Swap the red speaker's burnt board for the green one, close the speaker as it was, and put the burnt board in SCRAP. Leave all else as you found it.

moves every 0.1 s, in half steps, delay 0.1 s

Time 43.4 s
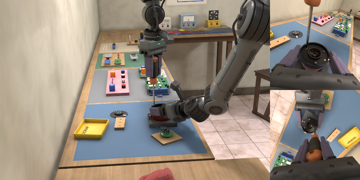C519 R513585542499600500430499429033e509463595 L520619543452532582586500551081e576528457

R503490501500506500500e497516520
R500490500502548499500e499530526
R499494498502594499500
R500498500500614500500
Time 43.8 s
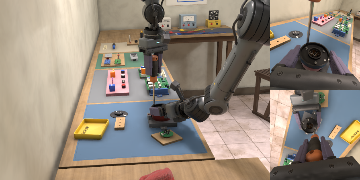C519 R513584542499600501409500458033e509469600 L520619543452532582586500551081e576528457

R500500500501618502500
R500500500500618500500
R499500498500618500500
R498500501500618500500e504522511
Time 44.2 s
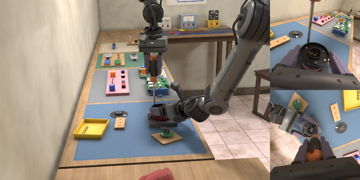C519 R513584542500600502411499545033e511478605 L520619543452532582586500551081e576528457

R499500498500618500500
R499500498500618500500
R500500500502618499500
R500500500502618499500e509526512
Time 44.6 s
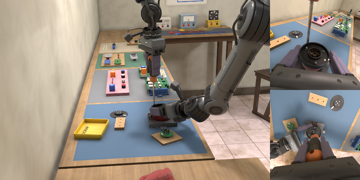C519 R513584542502600501479499598033e512485608 L520619543452532582586500551081e576528457

R500500500501618502500e506514509
R500500500501618502500e502506506
R500500500500618500500e500500504
R498500501499618498500e500504506
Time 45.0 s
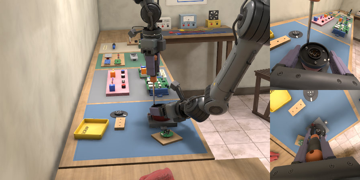C519 R513584542502600500563499577033e513487609 L520619543452532582586500551081e576528457

R498498501500618500500e504510509
R500500500500618500500e503508507
R502500499500618500500
R501500502502618499500e504510505
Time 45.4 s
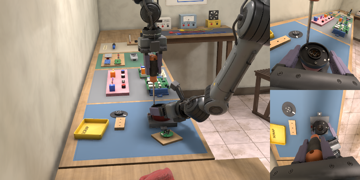C519 R513584542501600498600499499033e514489611 L520619543452532582586500551081e576528457

R501500502502618499500e503506501
R500500500500618500500e500500500
R500502500500610500500
R500508500500568500500
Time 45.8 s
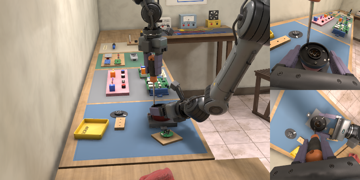C519 R513584542500600499564499423033e515491612 L520619543452532582586500551081e576528457

R500516500500516500500
R500512500500454500500e493486494
R500508500498406501500e486470492
R502506499498384501500e485466489
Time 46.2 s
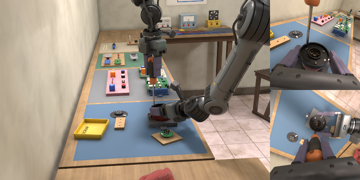C519 R513585542501600498587499451033e514488611 L520619543452532582586499551081e576528457

R502506499500380500500
R502506499500380500500
R503506501498380501500
R503506501498380501500
